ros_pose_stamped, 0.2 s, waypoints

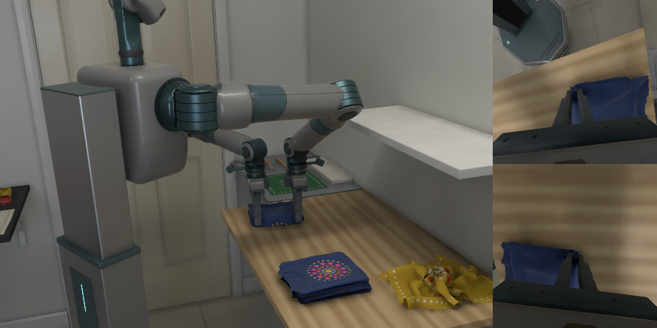R 583 -120 22, 0 0 -100, -65 -76 0, 14. L 473 -30 22, 1 0 -100, 65 76 1, 14. Base. Camera -724 -1213 764, 67 68 -30, 70 -71 -5
right_pose: {position: {x: 0.5832, y: -0.1201, z: 0.0216}, orientation: {x: -0.939, y: 0.345, z: 0.000, w: 0.002}}
right_gripper: {position: 0.0144}
left_pose: {position: {x: 0.4731, y: -0.0296, z: 0.0218}, orientation: {x: 0.349, y: 0.937, z: 0.002, w: 0.003}}
left_gripper: {position: 0.0138}
base: {forward: 0.0000, left: 0.0000, turn_left: 0.000}

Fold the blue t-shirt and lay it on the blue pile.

right_pose: {position: {x: 0.5839, y: -0.1199, z: 0.0203}, orientation: {x: -0.938, y: 0.346, z: 0.000, w: 0.001}}
right_gripper: {position: 0.0074}
left_pose: {position: {x: 0.4740, y: -0.0281, z: 0.0200}, orientation: {x: 0.348, y: 0.938, z: 0.001, w: -0.001}}
left_gripper: {position: 0.0068}
base: {forward: 0.0003, left: -0.0001, turn_left: 0.000}
